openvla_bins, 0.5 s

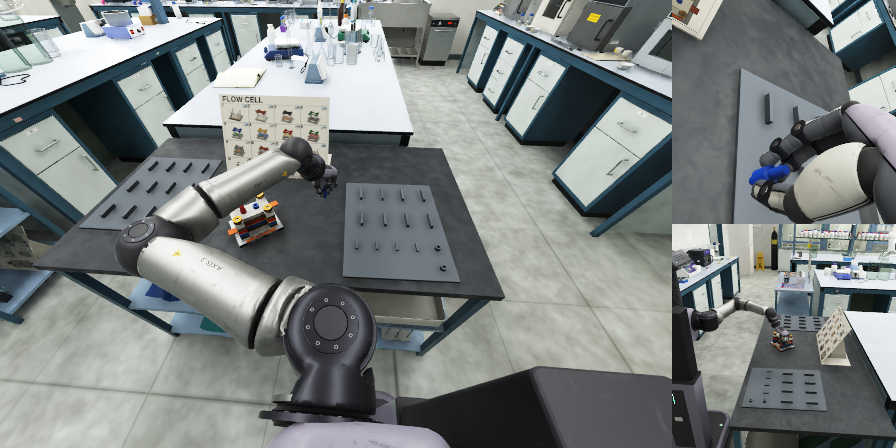R -33 -95 674, 0 65 76, 62 -59 51, 7, tips 13 28 104, 20 48 105, 5 47 105, -8 36 47. Base. Head -86 49. Camera 601, 0 -66 -75

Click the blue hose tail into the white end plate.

34 117 126 127 90 82 0 128 128 128 128 128 128 128 128 128 128 128 128 128 128 128 128 128
